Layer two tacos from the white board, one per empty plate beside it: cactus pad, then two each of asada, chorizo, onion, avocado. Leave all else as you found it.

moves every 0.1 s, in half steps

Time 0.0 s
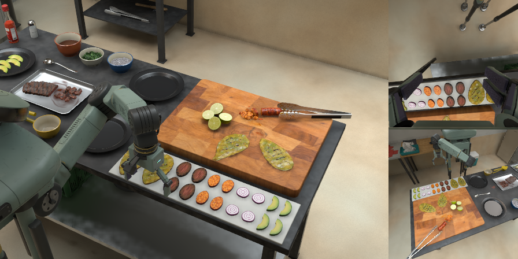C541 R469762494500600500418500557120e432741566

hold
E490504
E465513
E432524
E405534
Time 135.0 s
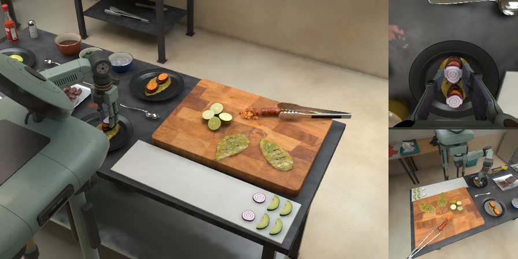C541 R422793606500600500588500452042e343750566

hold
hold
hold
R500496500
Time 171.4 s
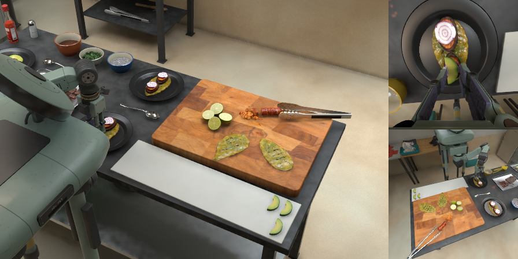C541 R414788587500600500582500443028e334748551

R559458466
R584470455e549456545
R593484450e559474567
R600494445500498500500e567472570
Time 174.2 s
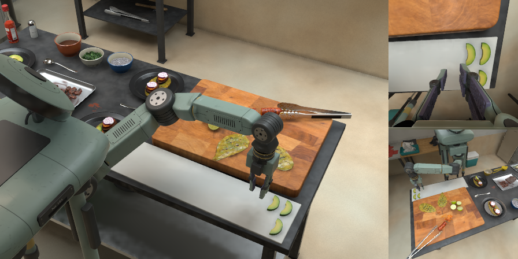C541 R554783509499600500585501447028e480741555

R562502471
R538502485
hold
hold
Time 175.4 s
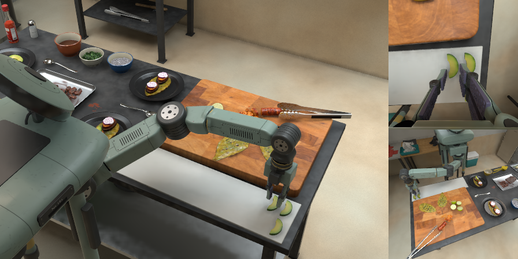C541 R566792509500600500584500445028e487747548

R502540504498502499500
R500528503
R500516500
hold
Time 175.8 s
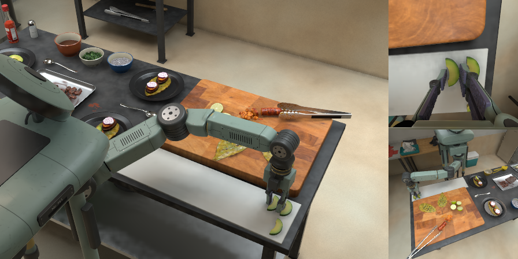C541 R567798510500600500583500445028e487750550

hold
R500502500500500500492
hold
hold
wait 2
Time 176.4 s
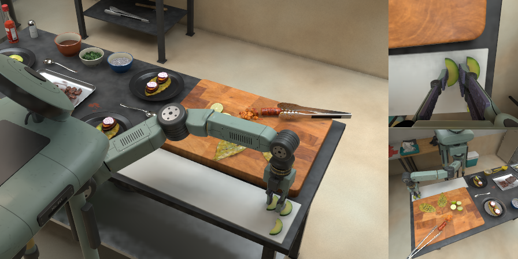C541 R567798510500600500583500445021e487750550

hold
hold
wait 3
R501488498
R500472500
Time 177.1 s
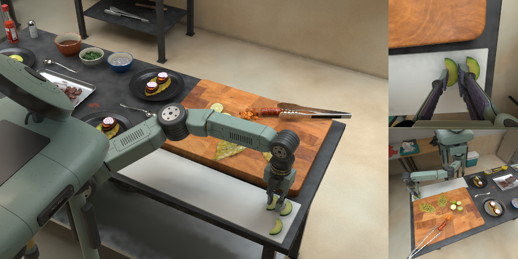C541 R567798510500600500583500445020e487750550

R496446502
R486432507
R465426521
R444432537500498500500
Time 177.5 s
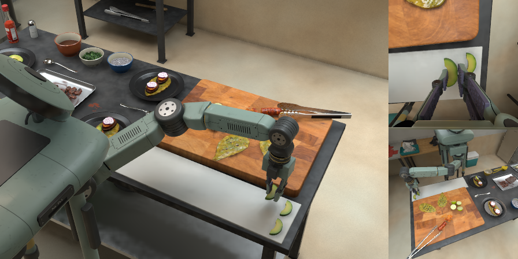C541 R563785511501600500583500445020e484743550

R424452549
R413472553
R406488558500498503500
R406496558e423494579
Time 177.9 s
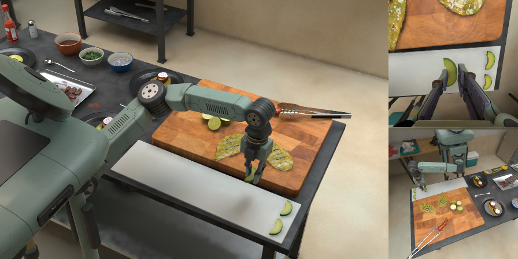C541 R549778521501600500584499445020e470737566

R406500558500498503500e419500573
R406502558499498502500e416500568
R405502559499498502500e411502561
R406500558e410506556
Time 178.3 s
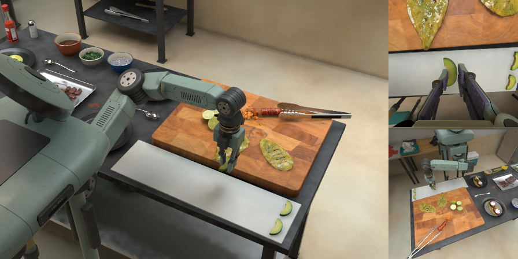C541 R527777534501600500585499447020e451737581

R406502555500498503500
R406500558
R406500558500498503500
R405500559
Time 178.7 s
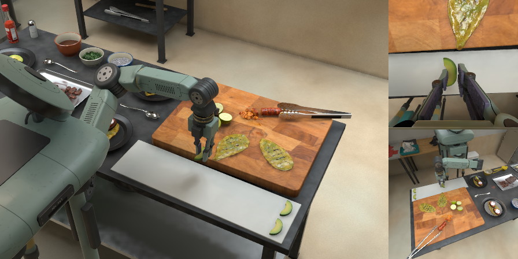C541 R507777546501600501585499448020e431739590

R408502556499498502500e402524528
R406502558e400530524
R408500556500498503500e401528517
R406500558500498503500e389510503
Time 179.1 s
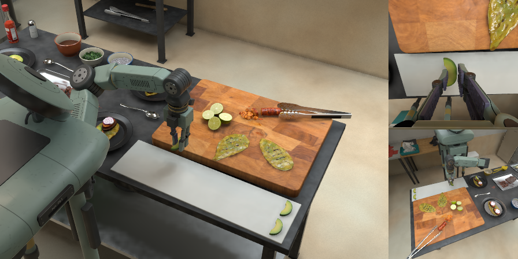C541 R487777558501600500586499449020e409744595

R406500558500498503500e382500489
R408500556499498502500e385506483
R406500558499498502500e382500471
R406502558e387502464
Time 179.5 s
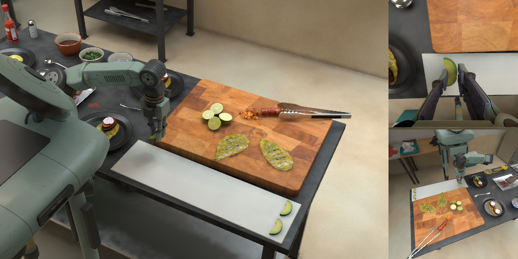C541 R468777570501600500587499450020e385745592

R406500558502498501500e389496453
R406500558e393490441
R410500556500498503500e406488438
R417500551499498502500e424506451
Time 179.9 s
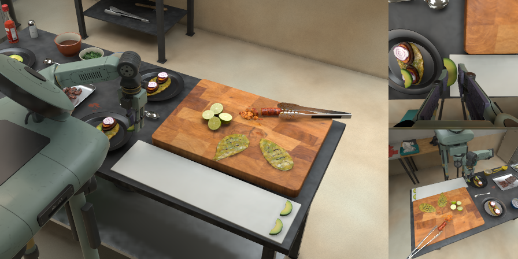C541 R451778580501600500587500451020e362744580

R433500541e443504459
R452500530e458492460
R473500517e477486474
R491500505
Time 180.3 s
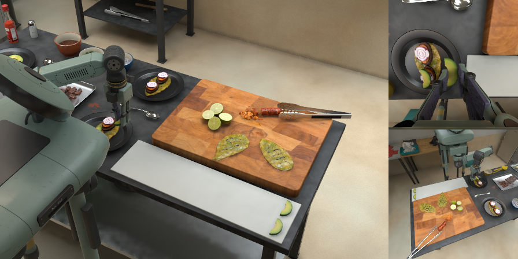C541 R438777588501600499588499452020e353744573

hold
R500500500502498501500
hold
hold
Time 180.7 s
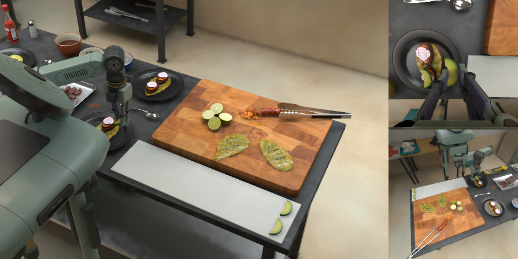C541 R438777588500600500588500452020e353743572

R491504511500502500500
R480510525500504500500
R467516537500506500500e477504478
R459518547500508500500e473500473
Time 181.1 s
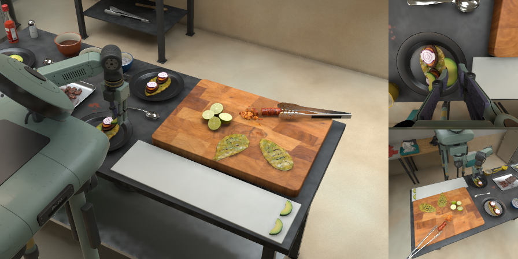C541 R434779593500600500587500450020e350745571

R453522552500510500500e474512478
R454528553500510500500e474516481
R462536544500508500500e479504478
R473540530502506501500e483504483
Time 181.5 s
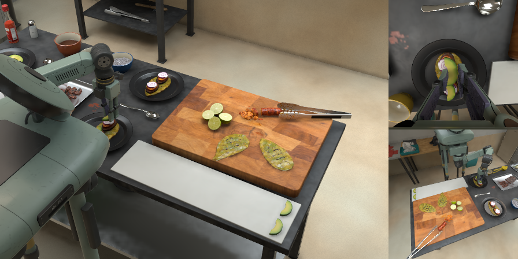C541 R425784603500600500583500445020e345747566

R485538516
R495530506
R500514500
hold
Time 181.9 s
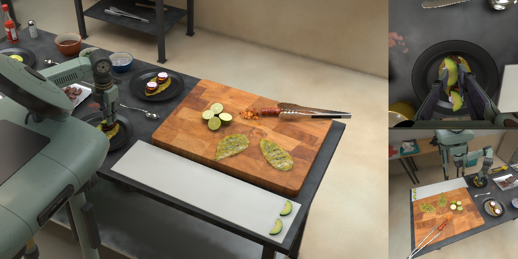C541 R423792605500600500582500443020e344749566

R500500500
hold
R500502500500500500508
hold
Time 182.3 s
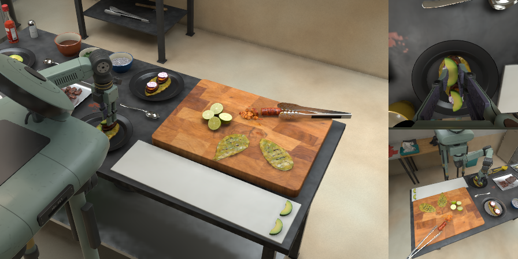C541 R422792605500600500582500443020e344749566

hold
hold
R501496498
R503480497
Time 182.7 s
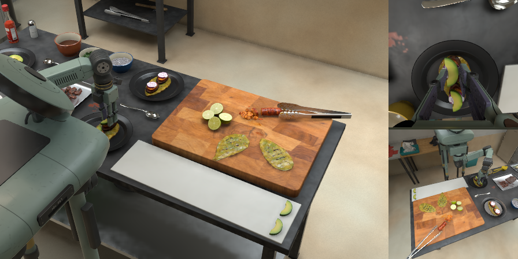C541 R423791605500600500582500443028e344749566

R509462492
R533454473
R557458449
R576474433500498500500
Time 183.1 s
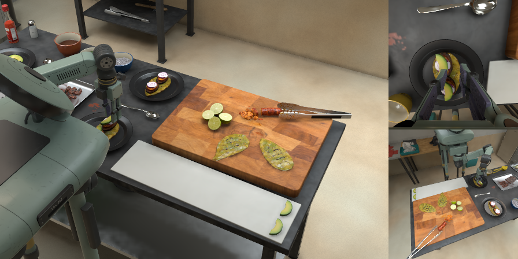C541 R429783600500600501582501443028e348742567

R581488427
R586496423498498499500e554480539
R587500422e562494551
R589502423e574502558
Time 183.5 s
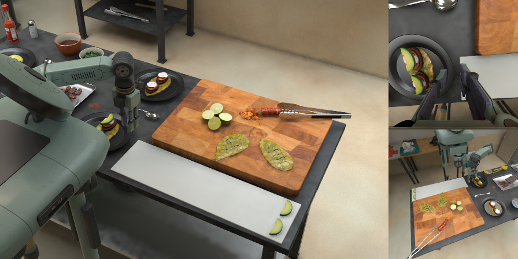C541 R444781586499600501583501444028e359737574

R589502423498498499500e582498554
R586500423e591500554
R586500423e602502552
R586502423498498499500e613508551
